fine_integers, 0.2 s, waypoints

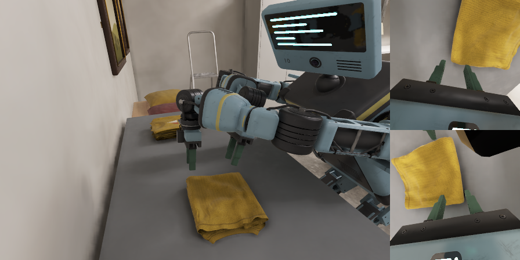R 509 33 87, 35 13 -93, 2 -99 -13, 46. L 648 24 89, 9 14 -99, 1 99 14, 45. Base. Camera 730 641 483, -15 -90 -41, -98 19 -6
50892,3334,8664,-29566,66,-5412,4644,64766,2420,8850,192,30418,2162,4461,0,0,0

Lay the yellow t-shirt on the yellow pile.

50896,3350,8567,-29569,67,-5416,4644,64764,2435,8745,194,30419,2158,4461,0,8,1
